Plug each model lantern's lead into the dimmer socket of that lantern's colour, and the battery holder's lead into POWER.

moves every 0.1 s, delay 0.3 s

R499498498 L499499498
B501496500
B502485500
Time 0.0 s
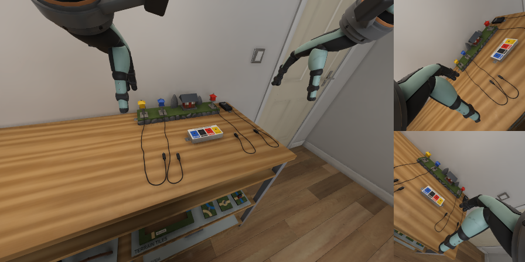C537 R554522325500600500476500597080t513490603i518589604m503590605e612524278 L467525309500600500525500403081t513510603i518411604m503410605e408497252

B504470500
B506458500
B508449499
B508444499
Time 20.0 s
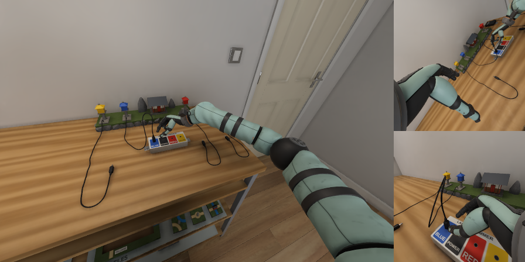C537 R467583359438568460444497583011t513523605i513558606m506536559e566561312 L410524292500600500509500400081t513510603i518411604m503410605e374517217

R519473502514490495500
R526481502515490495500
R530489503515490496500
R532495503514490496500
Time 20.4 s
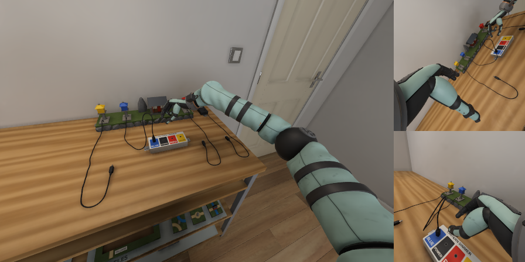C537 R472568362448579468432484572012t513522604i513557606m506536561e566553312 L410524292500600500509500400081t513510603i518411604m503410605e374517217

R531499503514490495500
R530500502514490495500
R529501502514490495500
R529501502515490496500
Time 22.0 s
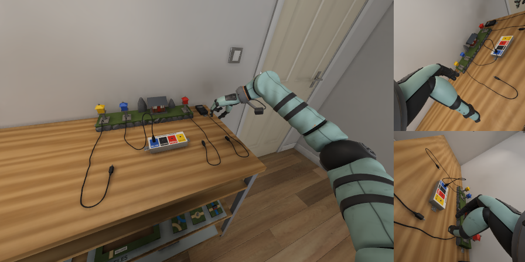C537 R524568369477593529403478495012t513522604i513557606m506536562e593556302 L410524292500600500509500400081t513510603i518411604m503410605e374517217

R522526501515491495500
R518531500514491495500
R511534499513491495500
R506533499511492496500
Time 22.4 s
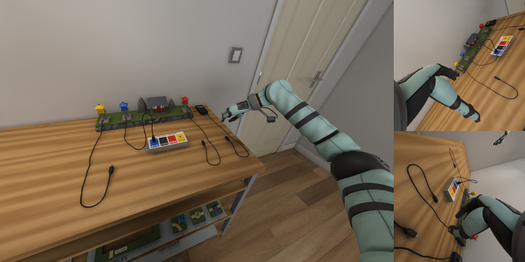C537 R537575371477586545404487476012t513522604i513557606m506536562e600561297 L410524292500600500509500400081t513510603i518411604m503410605e373517217

R502525498506496498500
R500514498502499499500
R500505499
hold
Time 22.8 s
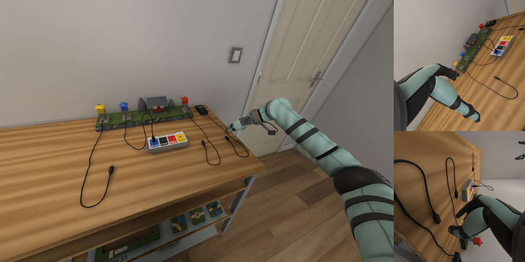C537 R542589372476578558407500462012t513522604i513557606m506536562e603570293 L410524292500600500509500400081t513510603i518411604m503410605e373517217

hold
hold
hold
R499499499
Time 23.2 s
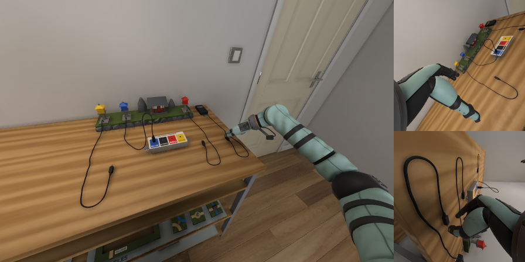C537 R542593372476577559408501461012t513522604i513557606m506536562e603572292 L410524292500600500509500400081t513510603i518411604m503410605e373517217

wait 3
R500504498
R500511498
R500513498500499500500
R500511499
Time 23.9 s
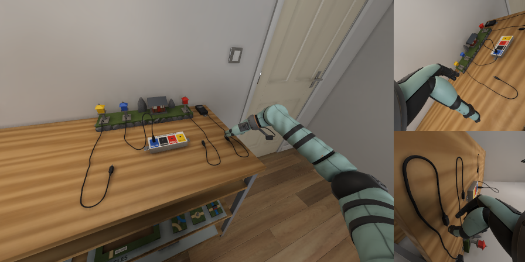C537 R542594372476577559408501461012t513522604i513557606m506536562e603572292 L410524292500600500509500400081t513510603i518411604m503410605e373517217

R500506499
hold
hold
hold
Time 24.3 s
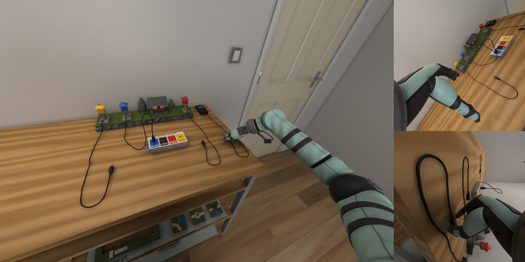C537 R542599371476577559408501461012t513522604i513557606m506536562e603575292 L410524292500600500509500400081t513510603i518411604m503410605e373517217

R500501499500500500500t500502501i500497500
Rt500504500i501495500
Rt500505500i501494500
Rt501505500i501493500
Rt500504500i501492499
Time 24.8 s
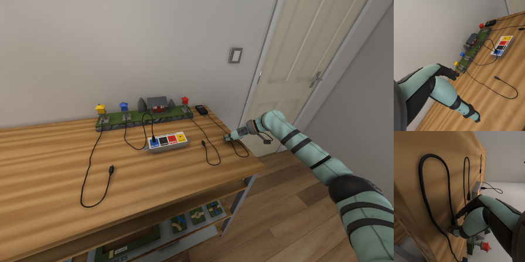C537 R542599372475576559408501461011t512522605i512556606m506536562e603575292 L410524292500600500509500400081t513510603i518411604m503410605e373517217

R501501500t500504500i501491499
Rt500505500i501490499
hold
Rt501505498i502491497
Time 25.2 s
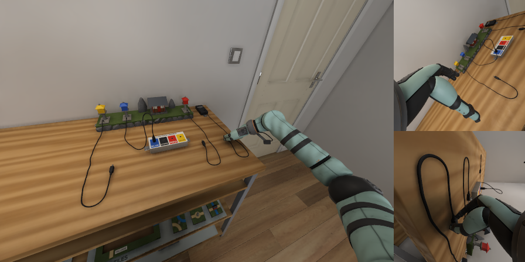C537 R542599372475576559408501460004t513528605i513553606m506536562e603576292 L410524292500600500509500400081t513510603i518411604m503410605e374518217

Rt501513495i503483493m500500498
Rt502520491i505475488m500500497
Rt502521491i505474488
Rt502521491i505474488m500500497
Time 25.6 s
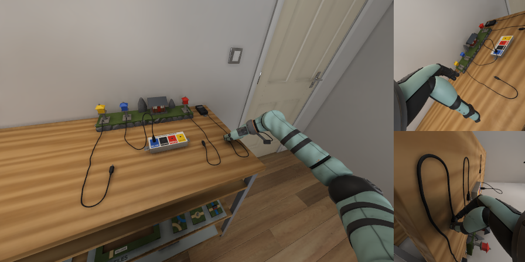C537 R542599372475576559408501460001t513530605i513550607m506536562e603576292 L410524292500600500509500400081t513510603i518411604m503410605e374518217

hold
Rm500500497
hold
hold
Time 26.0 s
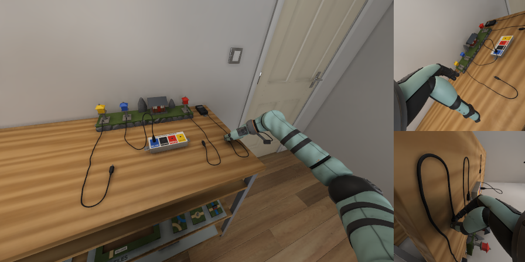C537 R542599372475576559408501460000t513531604i513550606m506536558e603576292 L410524292500600500509500400081t513510603i518411604m503410605e374518217

R501494499m500500497
R500485499498502500500
R497474497493505502500t502518492i504478490
R493468493488508504500t502512496i503484494m500501499
R487471488486509505500t501509497i502487495
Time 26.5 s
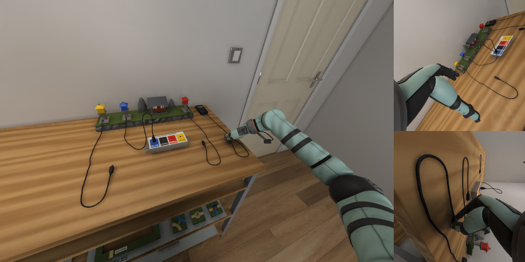C537 R542598371476577559408501461000t513531604i513549606m506536555e603575292 L410524292500600500509500400081t513510603i518411604m503410605e373517217

R483477484485510505500m500501499
R481484482485510505500t502512496i501486495e500487503
R480489482485510505500t502515495i502484494
R480494482485510505500t502517494i503482493
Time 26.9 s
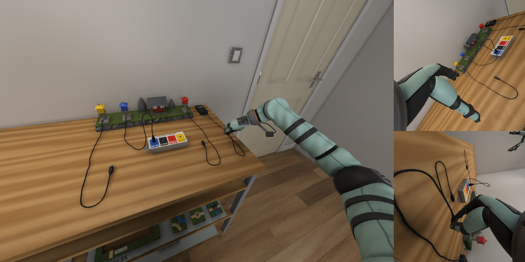C537 R538586368477585547404489473001t513529604i514549606m506537553e603568294 L410524292500600500509500400081t513510603i518411604m503410605e373517217

R480497482485510505500t503519492i504480491
R480498482485509505500t503521491i504478490
R481499482485509505500t503523490i504476489
R481499483485510505500
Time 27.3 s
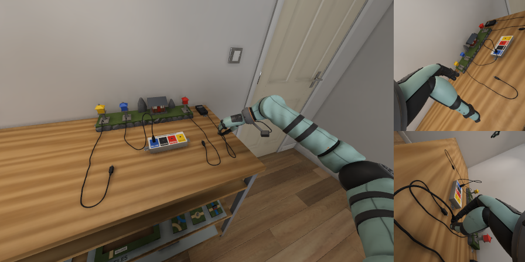C537 R529583360477592530403478493001t513529604i513548606m506538553e604564294 L410524292500600500509500400081t513510603i518411604m503410605e373517217

R482500483485510505500
R482500483485510505500t504523490
R481500484485510505500
R480500485485510506500
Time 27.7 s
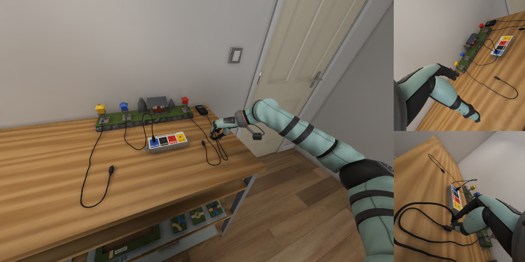C537 R520583352473596512405472513000t512530604i514548606m506538553e604563294 L410524292500600500509500400081t513510603i518411604m503410605e373517217

R480500486486510506500
R480500486485510505500
R479499487485510505500
R478499489486509505500
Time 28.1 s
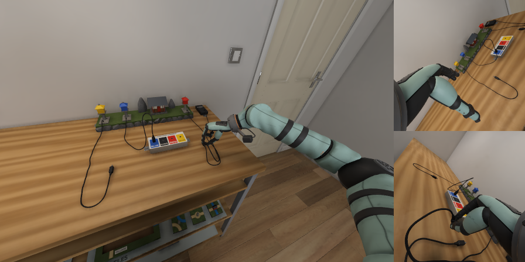C537 R510584344465593494412470537000t513530604i514548606m506538553e603562295 L410524292500600500509500400081t513510603i518411604m503410605e373517217

R477499491485510505500t504521491i503478490
R475499493485510505500t504519492i503480491
R474498496485510505500t503512496i501487495
R474498501485510505500t502511497i501488496e482499512
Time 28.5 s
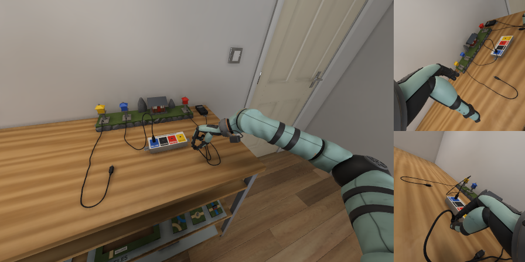C537 R501584340457588480420473554000t513530604i514548606m506538553e600562297 L410524292500600500509500400081t513510603i518411604m503410605e373517217

R475497507486510505500t502512496i502487495
R476496513486510505500
R476495517486510505500t502515495i503485494
R476495520486510505500t502517494i503482493
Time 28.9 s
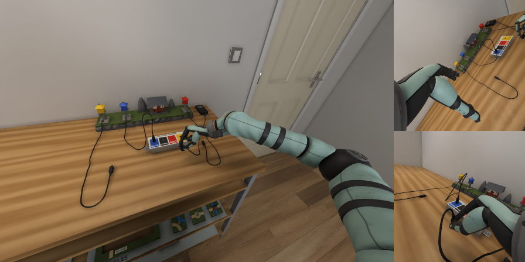C537 R489584339447578468431482571001t514529605i513549606m506538553e594561301 L410524292500600500509500400081t513510603i518411604m503410605e374517217

R475495523487509504500t502519492i504480491
R475496526493506502500t502521491i504478490
R476497527498503501500t503523490i505476489
R483498522
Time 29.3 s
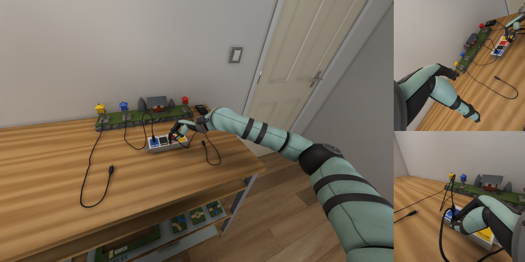C537 R478582347436566460444495582001t514530604i513549606m506538553e584562306 L410524292500600500509500400081t513510603i518411604m503410605e374517217

R492499514t502523490
R499500506
Rt501517494i503482493
Rt501511497i502488496
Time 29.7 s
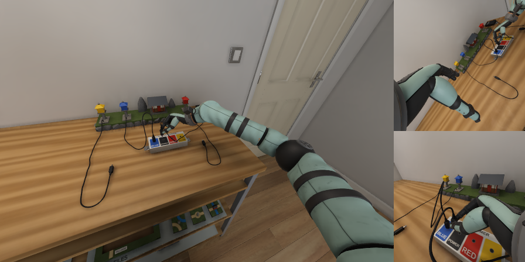C537 R469581358434563460447498585000t514530604i513548606m506538553e568563311 L410524292500600500509500400081t513510603i518411604m503410605e374517216

hold
Rt501511496
hold
hold
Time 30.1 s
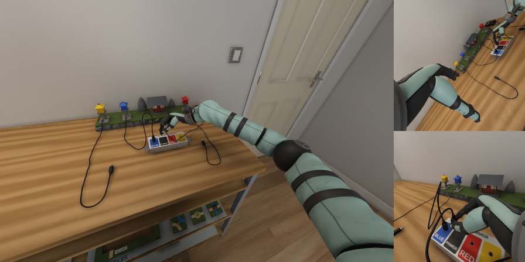C537 R468581359434563460447498585001t514530605i514549606m506538553e568564311 L410524292500600500509500400081t513510603i518411604m503410605e374517217

hold
hold
R503503499501500500500
R504507499502500499500
R503508498503500499500
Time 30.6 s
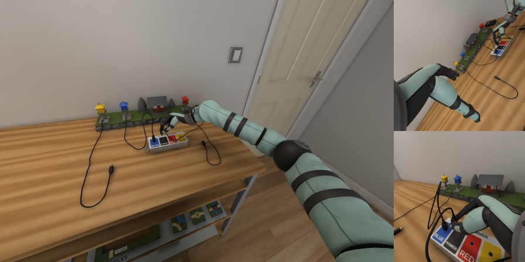C537 R468581359434563460447498585001t514529604i513549606m506538553e568564311 L410524292500600500509500400081t513510603i518411604m503410605e374517217

R502508498
R501506499
R501505499
R501504499
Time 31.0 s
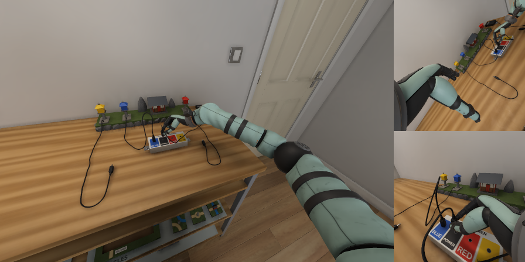C537 R469585359434565462447496585001t514529604i513549606m506538553e569565310 L410524292500600500509500400081t513510603i518411604m503410605e374517217

R501504499
R501505499t500512496i502486495
R501505498t500515495i503484494
R500504498t500517494i503482493
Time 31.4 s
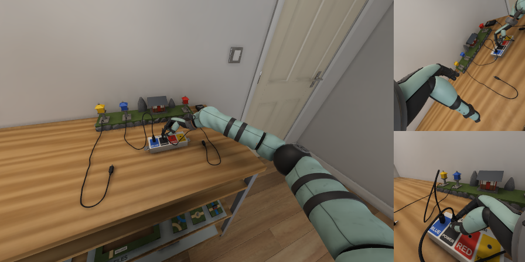C537 R469587359434565462447495585001t514530604i513549606m506538553e569567310 L410524292500600500509500400081t513510603i518411604m503410605e374517217

Rt500519492i504480491
Rt500520492i504477490
Rt501522490i505476488
Rt501526487i506472485
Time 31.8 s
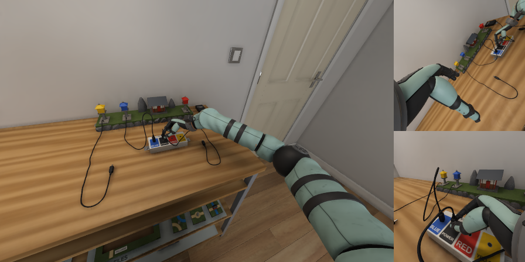C537 R469589359434565462447495585000t515530604i513549606m506538553e569568310 L410524292500600500509500400081t513510603i518411604m503410605e374517217

Rt503534481i508465478
R500503498t503535480i508464477
R500504498i508464476
R500505497t502534479
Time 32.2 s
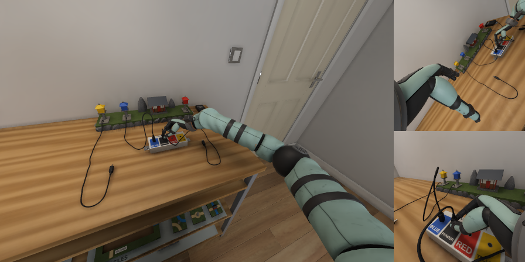C537 R469589359434565462447495585000t515531604i513548606m506538553e569568310 L410524292500600500509500400081t513510603i518411604m503410605e374517217

R500507497
R501508497
R501507497
R501507497
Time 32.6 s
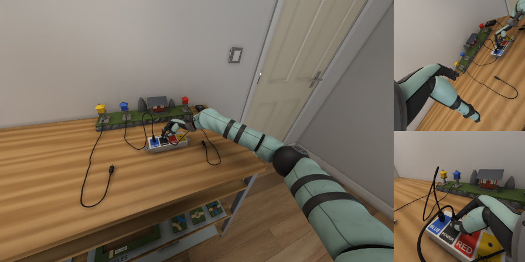C537 R469589359434565463447495585000t515531604i514549606m506538553e569568310 L410524292500600500509500400081t513510603i518411604m503410605e374517217

hold
hold
hold
R501503498
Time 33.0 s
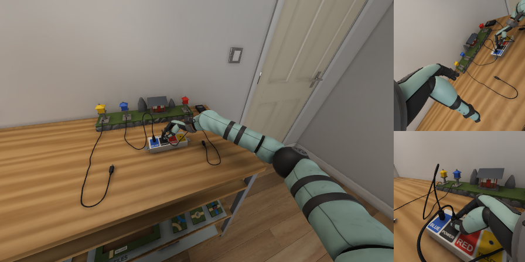C537 R469590359434565463447495585000t515532603i514550606m506538553e569569310 L410524292500600500509500400081t513510603i518411604m503410605e374517217

R501500498
R501498498
R502497498
R502497499t504533480i508462475
hold
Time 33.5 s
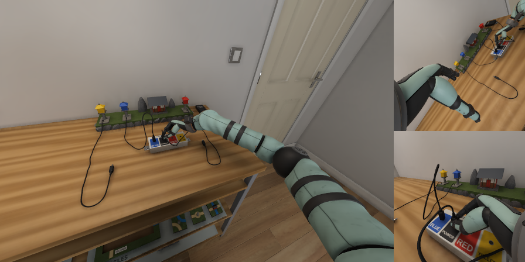C537 R469590359434565463447495585000t515532603i514549606m506538553e569569310 L410524292500600500509500400081t513510603i518411604m503410605e374517217

hold
hold
R502498498t503526487i506470484
R502499498t501510497i502489497
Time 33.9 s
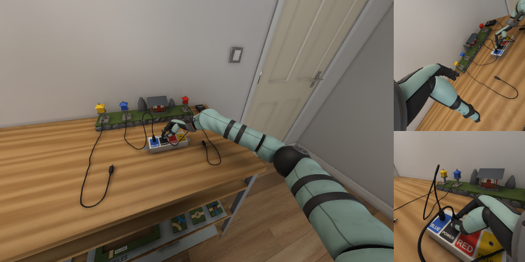C537 R470589358434565462447495585000t514532603i513549606m506538553e569568310 L410524291500600500508500400081t513510603i518411604m503410605e374517216

Rt500499500i500501500
Rt500499500
Rt500498499i500501499
R502499500t500498499i500501499
R505495502t500495500i500504499m500500501
R510490504501499500500t499493501i499506499m500500502
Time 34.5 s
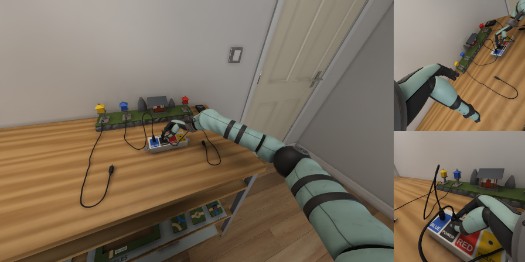C537 R470590358434565462447495585002t514530604i513553607m506538553e569568310 L410524291500600500509500400081t513510603i518411604m503410605e374517217

R515485506505497498500i499504499m500499507
R517481508509494496500t499496501i500501500m500499507
R514477507512492495500i500499500m499499506
R511475505514492495500m499500502
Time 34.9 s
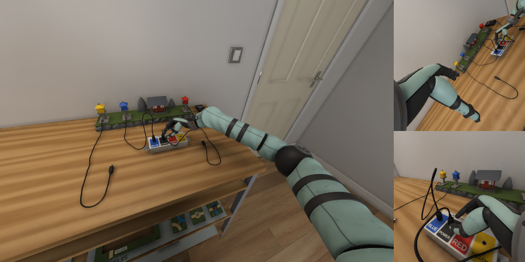C537 R473587360435566463446495584010t514525604i513557605m506537554e570568310 L410524292500600500509500400081t513510603i518411604m503410605e374517217

R507475503514491494500m500500502
R504473501514491494500e493482503
R504474499514491494500e495482502
R505476498515491494500
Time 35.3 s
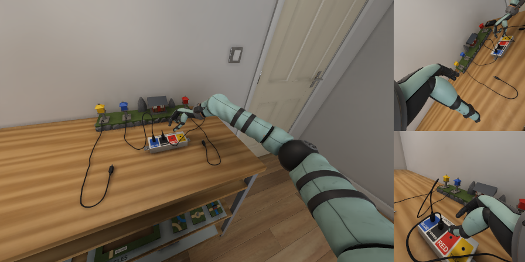C537 R478578363445577469436484575012t513522605i513557605m505536561e571563310 L410524292500600500509500400081t513510603i518411604m503410605e374517217

R509479498514491494500
R514483498514491494500
R518489497514491494500
R520492496514491494500
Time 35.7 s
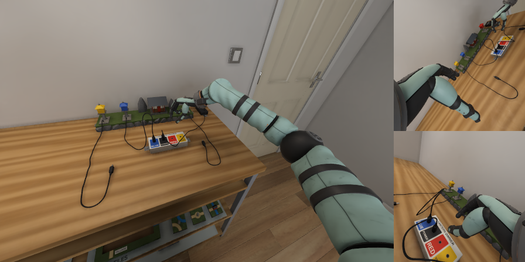C537 R481569364456588480424476561012t513522605i513557605m506536562e570556311 L410524292500600500509500400081t513510603i518411604m503410605e374517217

R521496496514491494500
R521499496514491494500
R520501495514491494500
R520502495514491494500
